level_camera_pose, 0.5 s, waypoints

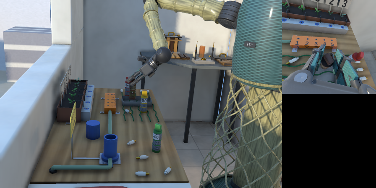R -19 495 1658, -70 70 14, 19 0 98, 34. Camera 633, 2 33 95, 100 -6 0
R495624664430570514519500598034

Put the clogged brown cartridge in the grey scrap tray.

R495630664430571513519501598069
